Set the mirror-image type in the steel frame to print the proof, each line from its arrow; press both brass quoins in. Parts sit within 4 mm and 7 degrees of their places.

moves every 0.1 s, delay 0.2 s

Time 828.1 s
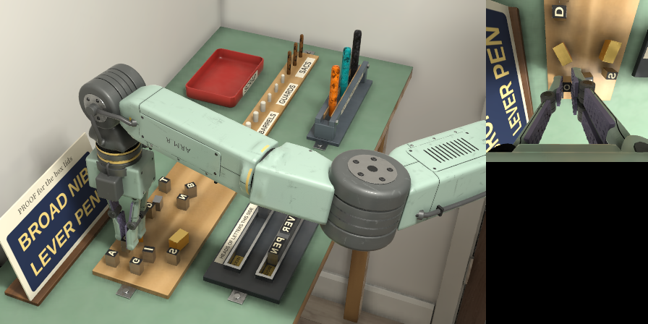C538 R464706468500600500594500465012e544653424

R532497509500471500500
R542498512500461500500
R548499514500456499500e521494479
R549500514501455499500
R548501514501455499500
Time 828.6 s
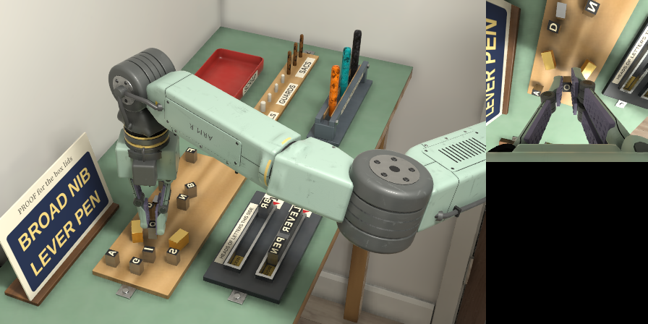C538 R476702472499600500600501503012e550649418

R548500515500456499500
R548499515500456499500
R546500514501458499500
R536503510501467499500
R524507507500478499500
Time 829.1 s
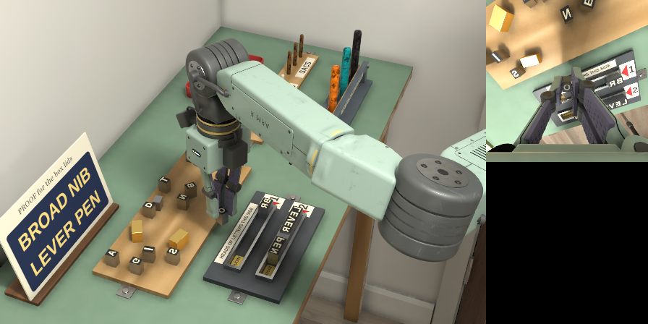C538 R501702479499600500568501573012e560643410

R512511505500489499500
R504513503
R500509501
hold
hold
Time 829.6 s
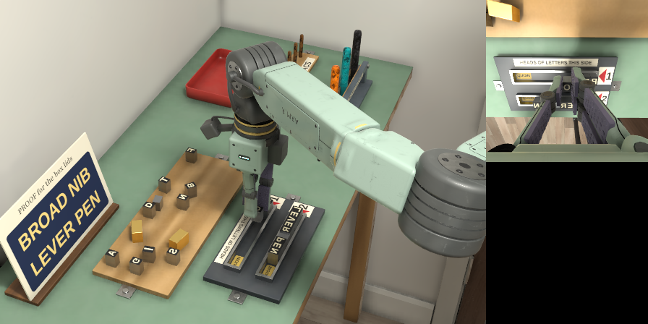C538 R513706483500600500539500592012e564640408

hold
R500501500500498500500
R501503501500496500500
R501505501500496500500
R500506501
R500506501
